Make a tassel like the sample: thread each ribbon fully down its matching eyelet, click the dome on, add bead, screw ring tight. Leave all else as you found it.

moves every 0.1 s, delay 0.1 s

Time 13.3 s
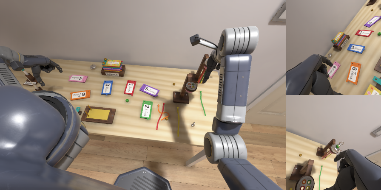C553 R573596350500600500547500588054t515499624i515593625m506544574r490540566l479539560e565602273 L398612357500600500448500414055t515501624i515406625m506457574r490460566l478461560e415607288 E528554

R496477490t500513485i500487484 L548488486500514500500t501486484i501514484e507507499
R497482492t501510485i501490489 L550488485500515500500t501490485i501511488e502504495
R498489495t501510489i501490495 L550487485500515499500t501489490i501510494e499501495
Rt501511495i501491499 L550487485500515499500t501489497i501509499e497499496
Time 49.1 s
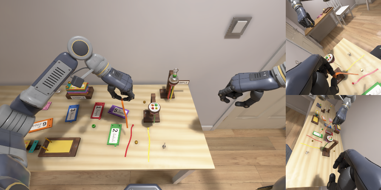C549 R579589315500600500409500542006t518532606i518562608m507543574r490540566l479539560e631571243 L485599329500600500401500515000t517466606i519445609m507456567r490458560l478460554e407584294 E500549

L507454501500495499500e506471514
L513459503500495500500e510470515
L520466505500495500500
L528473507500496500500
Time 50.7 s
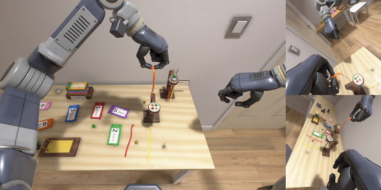C549 R579589315500600500409500542006t518532606i518562608m507543574r490540566l479539560e631571243 L513569337500600500400500499000t517466606i519445609m507456567r490458560l478460554e428559311 E500549

hold
L498500498
hold
hold
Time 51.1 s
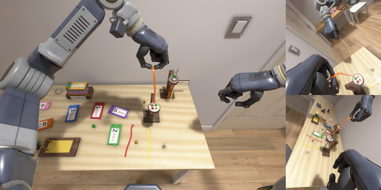C549 R579589315500600500409500542006t518532606i518562608m507543574r490540566l479539560e631571243 L513570337500600500400500499000t517466606i519445609m507456567r490458560l478460554e428559310 E500549

hold
hold
hold
hold
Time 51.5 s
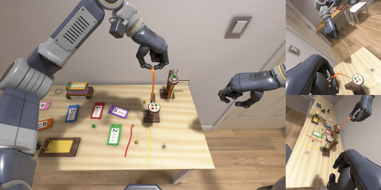C549 R579589315500600500409500542006t518532606i518562608m507543574r490540566l479539560e631571243 L513570337500600500400500499000t517466606i519445609m507456567r490458560l478460554e428559310 E500549

hold
hold
hold
hold
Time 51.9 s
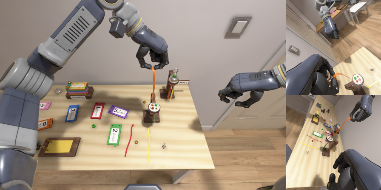C549 R579589315500600500409500542006t518532606i518562608m507543574r490540566l479539560e631571243 L513570337500600500400500499000t517466606i519445609m507456567r490458560l478460554e428559310 E500549

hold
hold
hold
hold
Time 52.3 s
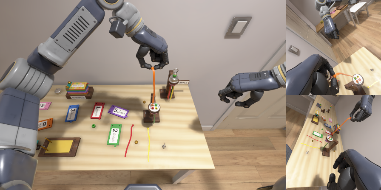C549 R579589315500600500409500542006t518532606i518562608m507543574r490540566l479539560e631571243 L513570337500600500400500499000t517466606i519445609m507456567r490458560l478460554e428559310 E500549

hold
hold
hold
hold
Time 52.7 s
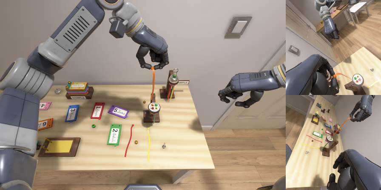C549 R579589315500600500409500542006t518532606i518562608m507543574r490540566l479539560e631571243 L513570337500600500400500499000t517466606i519445609m507456567r490458560l478460554e428559310 E500549

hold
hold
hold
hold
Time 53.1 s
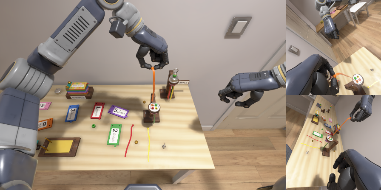C549 R579589315500600500409500542006t518532606i518562608m507543574r490540566l479539560e631571243 L513570337500600500400500499000t517466606i519445609m507456567r490458560l478460554e428559310 E500549

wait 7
L499500499
L500501499
L500502499
L500503498
L500503498
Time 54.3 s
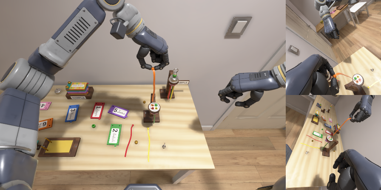C549 R579589315500600500409500542006t518532606i518562608m507543574r490540566l479539560e631571243 L513570337500600500400500499000t517466606i519445609m507456567r490458560l478460554e428559310 E500549

L500504499
L500505499
L500505498
L499506498
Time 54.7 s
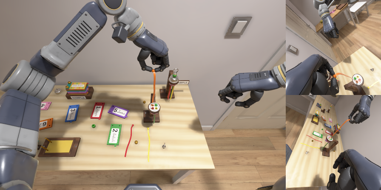C549 R579589315500600500409500542006t518532606i518562608m507543574r490540566l479539560e631571243 L514573337500600500400500499000t517466606i519445609m507456567r490458560l478460554e428560310 E500549

L499507499
L499508499
L499509499
L499511499
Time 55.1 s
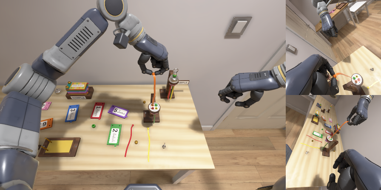C549 R579589315500600500409500542006t518532606i518562608m507543574r490540566l479539560e631571243 L514576337500600500400500499000t517466606i519445609m507456567r490458560l478460554e428563310 E500549

L499512498502500500500
L499513498505500500500
L498516497511500500500e489507495
L499519496516500500500
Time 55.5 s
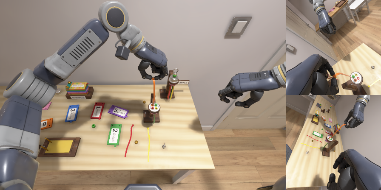C549 R579589315500600500409500542006t518532606i518562608m507543574r490540566l479539560e631571243 L514582337500600505400500499000t517466606i519445609m507456567r490458560l478460554e426567309 E500549

L499522495518500500500
L499524495519500500500
L500526494519500500500
L500526494519500500500
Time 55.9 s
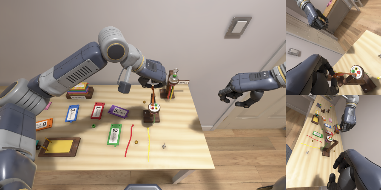C549 R579589315500600500409500542006t518532606i518562608m507543574r490540566l479539560e631571243 L514593336499594533400500499000t517466606i519445609m507456567r490458560l478460554e420572306 E500549

L500526494520500500500e488517489
L500525494520500500500
L500523494519500500500
L499521495518500500500
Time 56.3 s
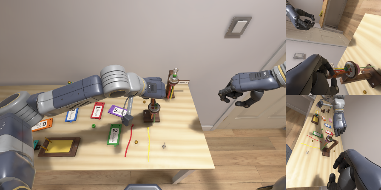C549 R579589315500600500409500542006t518532606i518562608m507543574r490540566l479539560e631571243 L514604335499580559400500499000t517466606i519445609m507456567r490458560l478460554e415580301 E500549

L499517496515500500500
L499512497512500500500
L500508497508500500500
L500505498505500500500
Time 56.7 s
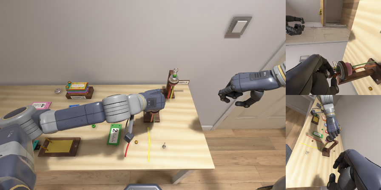C549 R579589315500600500409500542006t518532606i518562608m507543574r490540566l479539560e631571243 L515610334499566575400500499000t517466606i519445609m507456567r490458560l478460554e413590295 E500549

L499502499
hold
hold
hold
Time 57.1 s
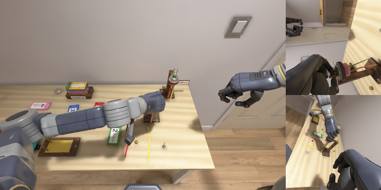C549 R579589315500600500409500542006t518532606i518562608m507543574r490540566l479539560e631571243 L515611334499564577400500499000t517466606i519445609m507456567r490458560l478460554e413592294 E500549

hold
hold
L499500500
hold
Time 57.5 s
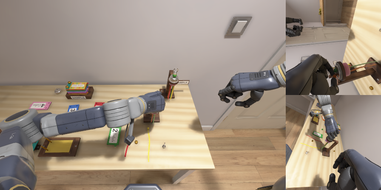C549 R579589315500600500409500542006t518532606i518562608m507543574r490540566l479539560e631571243 L515611334499564577400500499000t517466606i519445609m507456567r490458560l478460554e413592294 E500549

hold
hold
hold
hold
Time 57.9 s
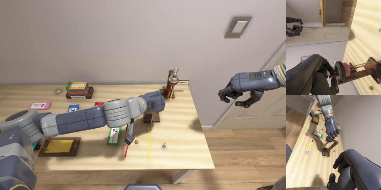C549 R579589315500600500409500542006t518532606i518562608m507543574r490540566l479539560e631571243 L515611334499564577400500499000t517466606i519445609m507456567r490458560l478460554e413592294 E500549

hold
hold
hold
hold
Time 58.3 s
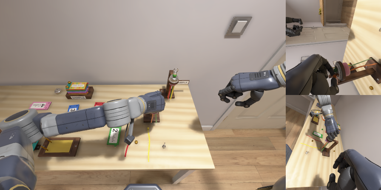C549 R579589315500600500409500542006t518532606i518562608m507543574r490540566l479539560e631571243 L515611334499564577400500499000t517466606i519445609m507456567r490458560l478460554e413592294 E500549

hold
hold
hold
hold
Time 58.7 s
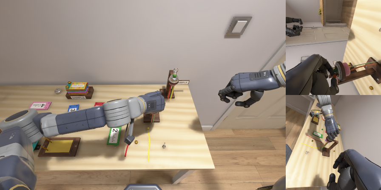C549 R579589315500600500409500542006t518532606i518562608m507543574r490540566l479539560e631571243 L515611334499564577400500499000t517466606i519445609m507456567r490458560l478460554e413592294 E500549

hold
Lt501498499i501504497m500500501r500501501
hold
hold
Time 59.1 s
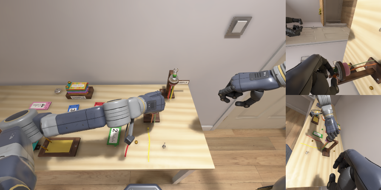C549 R579589315500600500409500542006t518532606i518562608m507543574r490540566l479539560e631571243 L515611334499564577400500499000t517466606i519446608m507456568r490459560l478460555e413592294 E500549

hold
hold
hold
hold
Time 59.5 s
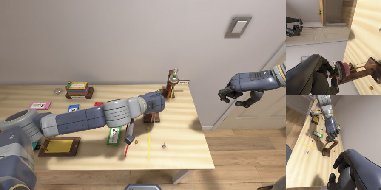C549 R579589315500600500409500542006t518532606i518562608m507543574r490540566l479539560e631571243 L515611334499564577400500499000t518466606i519446607m507456568r490459561l478460555e413592294 E500549

hold
hold
Lt500499499i500502499
Lt500499500i500501500
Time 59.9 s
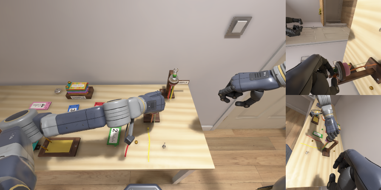C549 R579589315500600500409500542006t518532606i518562608m507543574r490540566l479539560e631571243 L515611334499564577400500499000t518466606i519446607m507456568r490459561l478460555e413592294 E500549

Lt500502500i500499500
Lt500503500i500497500
Lt500504501i500496500
Lt500503500
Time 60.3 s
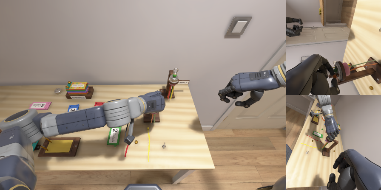C549 R579589315500600500409500542006t518532606i518562608m507543574r490540566l479539560e631571243 L515611334499564577400500499003t518468607i519444608m507456568r490459561l478460555e413592294 E500549

Lt500500499i499497500
Lt500499499
Li500498500
hold
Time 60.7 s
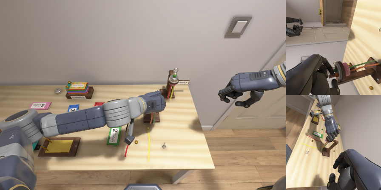C549 R579589315500600500409500542006t518532606i518562608m507543574r490540566l479539560e631571243 L515611334499564577400500499006t518469606i518441608m507456568r490459561l478460555e413592294 E500549

hold
hold
hold
hold
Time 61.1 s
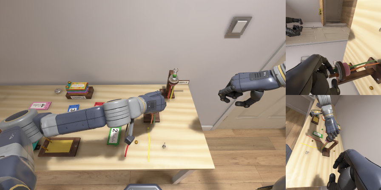C549 R579589315500600500409500542006t518532606i518562608m507543574r490540566l479539560e631571243 L515611334499564577400500499006t518469606i519440608m507456568r490459561l478460555e413592294 E500549

hold
hold
Li499500499
hold
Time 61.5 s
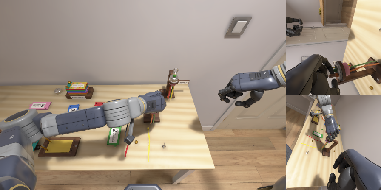C549 R579589315500600500409500542006t518532606i518562608m507543574r490540566l479539560e631571243 L515611334499564577400500499006t518469606i519440608m507456568r490459561l478460555e413592294 E500549

Li500501500
hold
L499496498
L499487494
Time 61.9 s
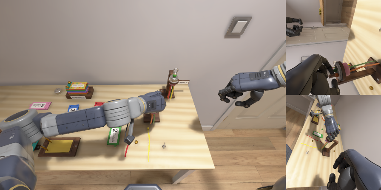C549 R579589315500600500409500542006t518532606i518562608m507543574r490540566l479539560e631571243 L515611334499564577400500499006t518469606i518440607m507456568r490459561l478460555e413592294 E500549

L497482488499500500500i500497500m500500502r500500502l500500501
L491486482495500500500r500501503l500500502
L484497477489500500500t500502500i499495500m500500505r500501503
L475513473483500500500r500500502l500500502e477498483
